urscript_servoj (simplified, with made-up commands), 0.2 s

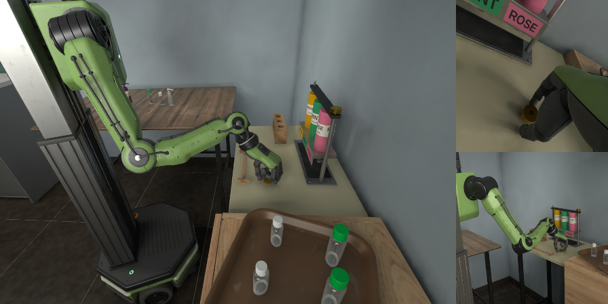R joints 9 26 95 -78 45, 515 -378 795, -1 0 -100, 73 -68 0, 21, tips 15 21 125, 16 72 125, 6 44 74, -10 40 66. Torso joints 702. Base. Camera 236 -906 1292, 23 81 -55, 95 -30 -6
servoj([0.1607, 0.4467, 1.6654, -1.3599, 0.7826])
rq_move(198)
set_thumb([0.015, 0.021, 0.125])
set_index([0.016, 0.072, 0.125])
set_middle([0.006, 0.044, 0.074])
set_ring([-0.010, 0.040, 0.066])
set_torso([0.702])
set_base([0.000, 0.000, 0.0000])

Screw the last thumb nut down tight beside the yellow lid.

servoj([0.1615, 0.4469, 1.6639, -1.3593, 0.7831])
rq_move(216)
set_thumb([0.015, 0.026, 0.124])
set_index([0.015, 0.067, 0.125])
set_middle([0.006, 0.044, 0.075])
set_ring([-0.010, 0.040, 0.067])
set_base([0.000, 0.000, 0.0003])
